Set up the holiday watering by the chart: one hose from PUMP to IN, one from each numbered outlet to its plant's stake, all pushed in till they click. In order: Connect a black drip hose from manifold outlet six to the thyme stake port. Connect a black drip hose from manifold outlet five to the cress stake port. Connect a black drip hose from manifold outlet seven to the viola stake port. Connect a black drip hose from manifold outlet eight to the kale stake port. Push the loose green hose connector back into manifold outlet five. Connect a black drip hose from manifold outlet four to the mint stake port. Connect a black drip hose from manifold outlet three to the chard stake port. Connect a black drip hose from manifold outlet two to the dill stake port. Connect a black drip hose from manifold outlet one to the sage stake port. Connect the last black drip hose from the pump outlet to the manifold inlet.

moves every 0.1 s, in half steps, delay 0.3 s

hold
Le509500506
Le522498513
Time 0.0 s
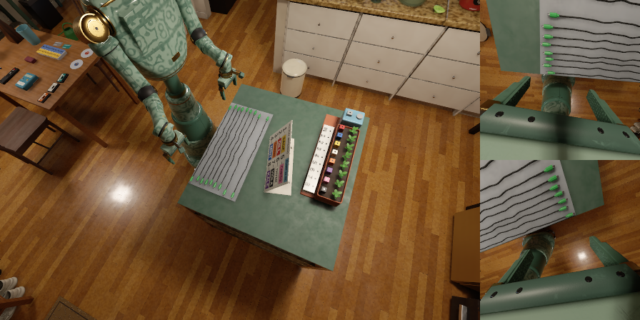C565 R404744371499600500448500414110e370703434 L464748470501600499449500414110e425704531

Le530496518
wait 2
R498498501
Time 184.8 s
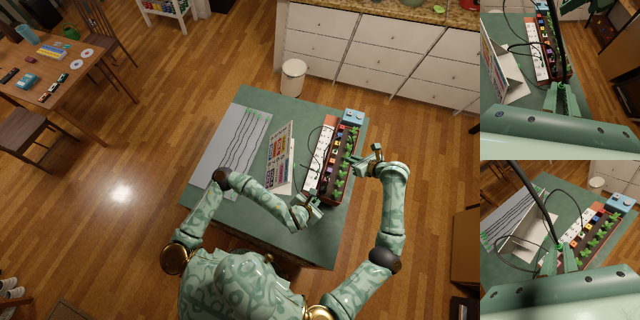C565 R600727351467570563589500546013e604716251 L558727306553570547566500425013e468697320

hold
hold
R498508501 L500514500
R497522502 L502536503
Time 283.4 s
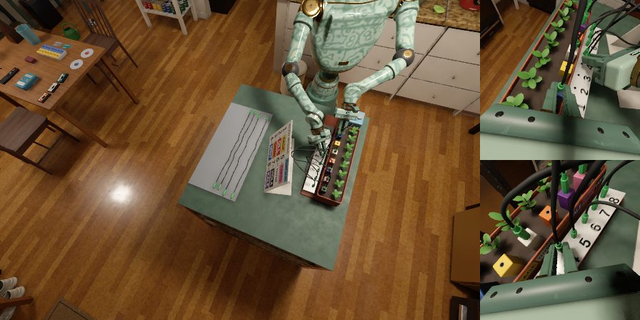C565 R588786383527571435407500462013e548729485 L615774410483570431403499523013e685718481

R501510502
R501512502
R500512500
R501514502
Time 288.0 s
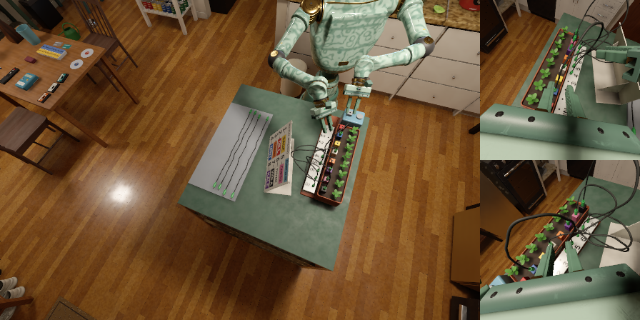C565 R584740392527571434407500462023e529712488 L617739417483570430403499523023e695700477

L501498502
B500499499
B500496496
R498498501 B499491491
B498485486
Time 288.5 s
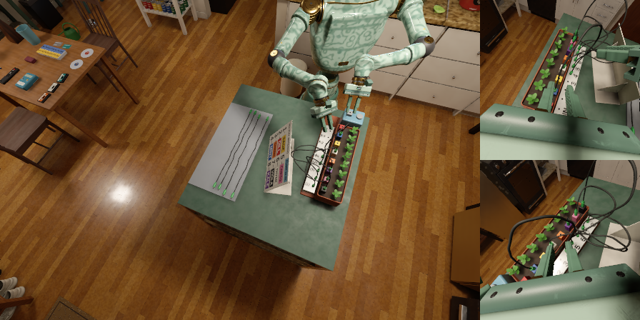C565 R584738393527571435407500462023e529711488 L617738418483570430403500523023e695699477

B498480482
B498476477
B497472472
B497467468
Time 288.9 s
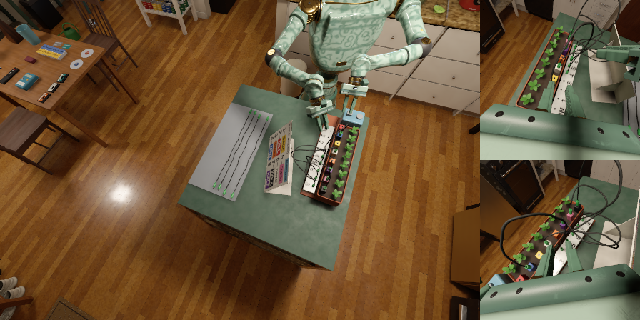C565 R579738394526571434407500464023e523711490 L612738418482570431403499525023e690699476

B496463465
B496460461
B495456458
B494453455
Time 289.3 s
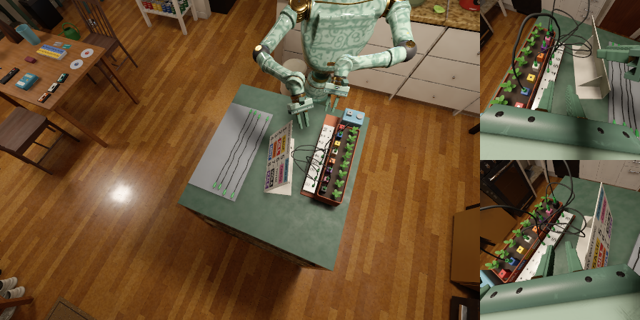C565 R552738400520571432404500472023e506711500 L587738421476570433406499533023e671699472

B494451452
B494449450
B494447449
B493445448
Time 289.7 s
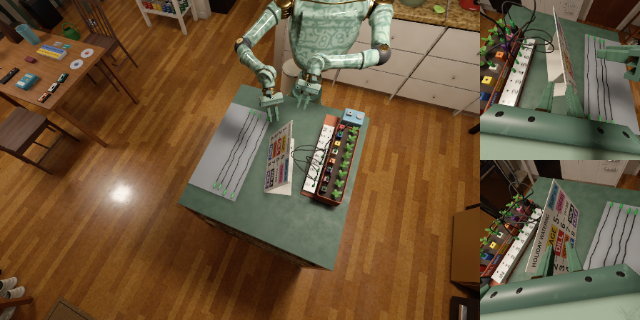C565 R514738412512571430401500484023e481711517 L552738429468570436410499544023e641699470

B493445447
B493445446
B493445447
B494445448
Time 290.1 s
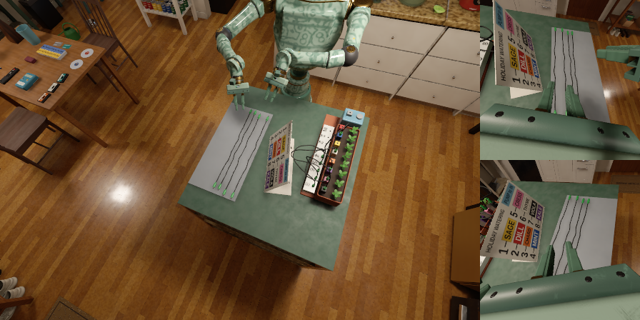C565 R476738431502571429400500497023e454711543 L516738443460570441417500555023e605699472

B494447449
B494449450
B494450452
B494453455
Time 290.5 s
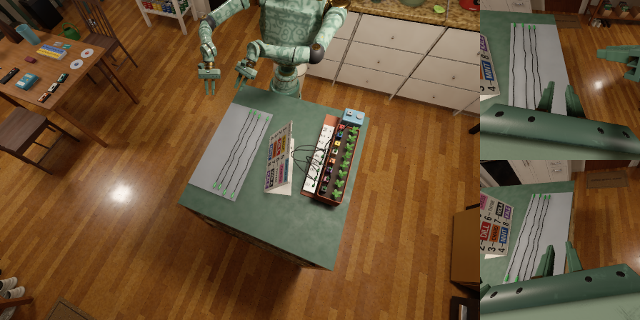C565 R430738464490571430401501514023e430711573 L471738468450570448428500569023e568699480

B495456458
B496459461
B496463464
B496467468
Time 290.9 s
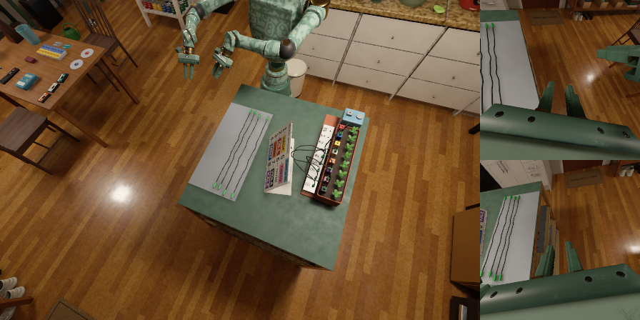C565 R396738496480571432404501528023e413711604 L438738494444570456438500579023e536699492

B497471472
B498476477
B498481481
B498485486
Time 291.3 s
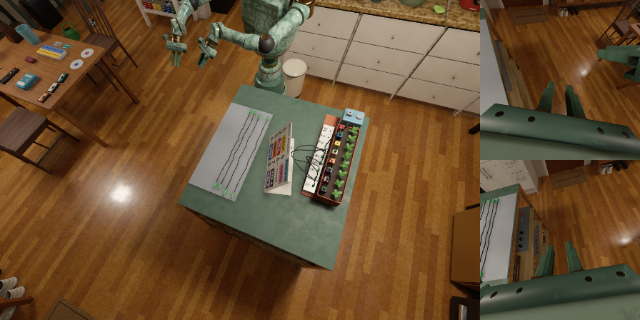C565 R375738523473571435408501538023e403711629 L416738517439570462447500585023e513699504

B499490491
hold
B501497503
B503493512
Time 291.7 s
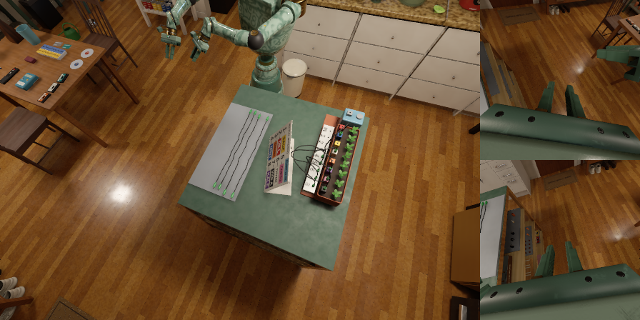C565 R364738538469571436410501544023e398711642 L405738530437570466452500588023e502699511

L500500500 B506487522
B509480532
B512474542
B514470551
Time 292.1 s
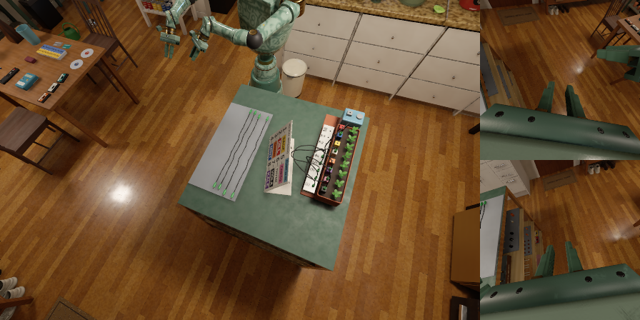C565 R364738538470571436410500543023e396711643 L404737530437570465451499587023e500699512

B517465559
B519461566
B521457571
B523454576
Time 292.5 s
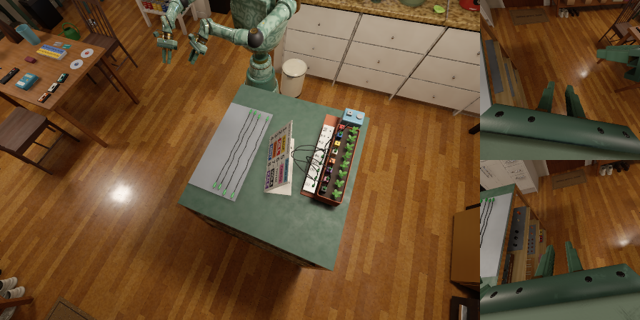C565 R362738527476571433406500534023e383711632 L404738523441570459443500582023e502699514

B524452580
B525451582
B525450583
B525451582
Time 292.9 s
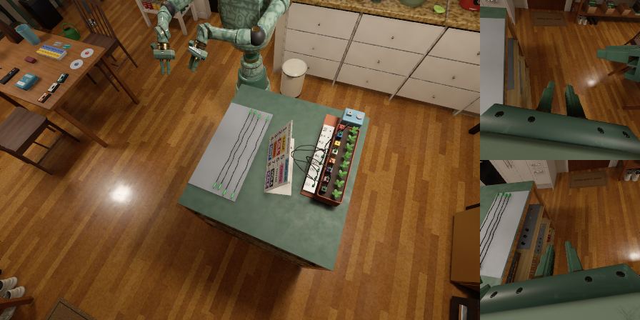C565 R366738499492571430401500512023e364711609 L407737505452570447426500567023e504699518

B524452580
B523454577
B521456573
B520459567
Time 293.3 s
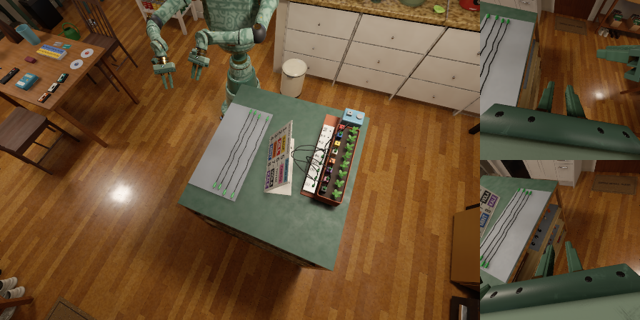C565 R376738471509571430401501488023e347711577 L414738487466570437412500548023e505699523

B518463561
B515468553
B512474544
B510479534
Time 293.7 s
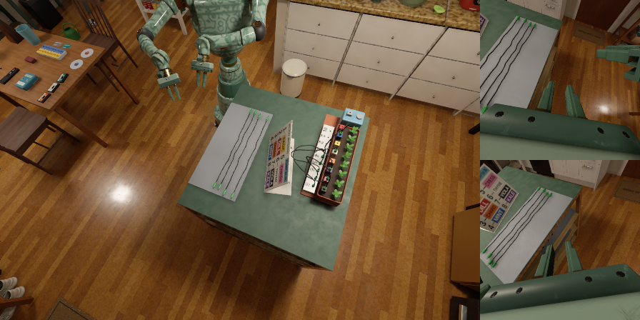C565 R390738449524571434406501467023e340711547 L424738472480570431404500528023e506699528

B507485525
B504491515
B502495507
B502493510
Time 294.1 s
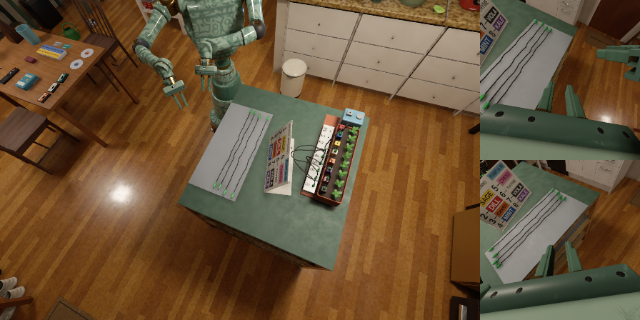C565 R401738437532571437411500455023e338711527 L432738465489570429401500514023e505699531

B505486523
B509477537
B512468550
B515462560
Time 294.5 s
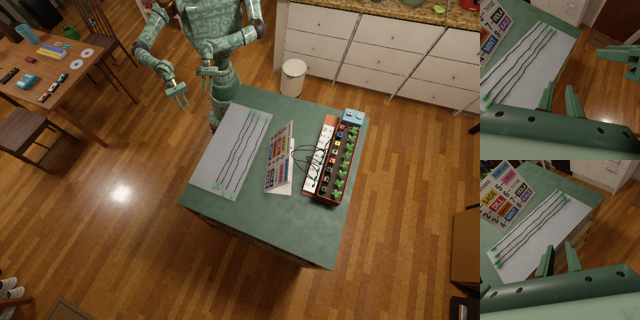C565 R405738435535571438413500451023e338711522 L435737463492570429401499511023e505699531

B518457568
B519454574
B520452577
B520452576
